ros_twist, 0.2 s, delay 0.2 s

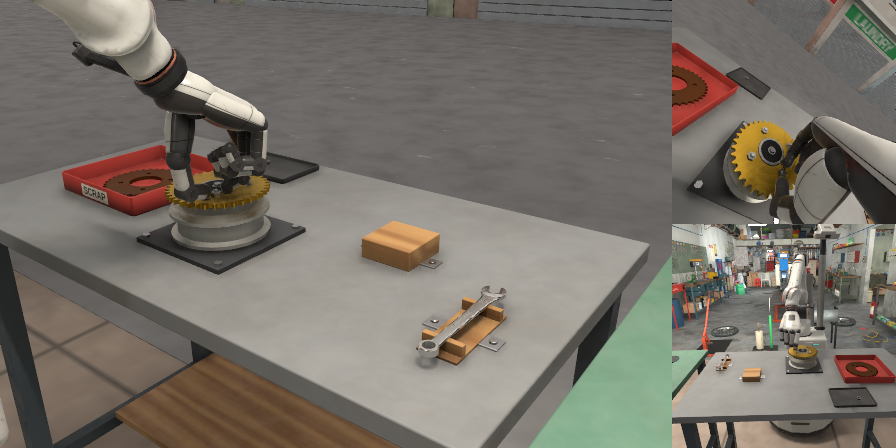R 532 -29 81, 0 0 -100, 100 0 0, 7, tips 24 46 154, 25 88 157, 9 62 105, -14 57 93, -30 56 85. Base. Camera 18 -751 409, 66 64 -39, 69 -73 -1

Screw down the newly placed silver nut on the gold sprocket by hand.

twist: {linear: {x: 0.007, y: 0.000, z: 0.003}, angular: {x: 0.01, y: 0.02, z: 0.79}}
gripper: {position: 0.007}
thumb: {thumb_x: 0.000, thumb_y: 0.000, thumb_z: 0.000}
index: {index_x: 0.000, index_y: 0.000, index_z: 0.000}
middle: {middle_x: 0.000, middle_y: 0.000, middle_z: 0.000}
ring: {ring_x: 0.000, ring_y: 0.000, ring_z: 0.000}
little: {little_x: 0.000, little_y: 0.000, little_z: 0.000}
cmd_vel: {linear: {x: 0.000, y: 0.000}, angular: {z: 0.00}}
